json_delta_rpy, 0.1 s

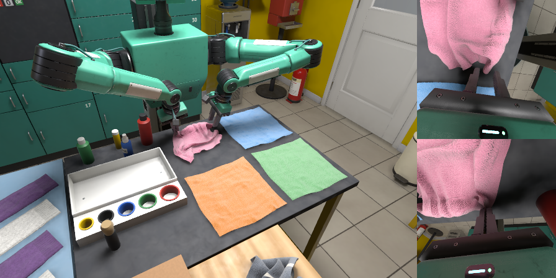R 270 -58 32, -24 14 -96, -4 -99 -14, 3. L 307 104 44, -21 -17 -96, -98 -2 22, 30. Base. Camera 1124 -344 667, -70 37 -61, 46 89 1

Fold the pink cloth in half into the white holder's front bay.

{"right": {"grip": 0.00}, "left": {"position": {"x": 4.5, "y": -0.6, "z": 6.7}, "rotation": {"roll": 0.4, "pitch": -0.7, "yaw": 0.7}}}
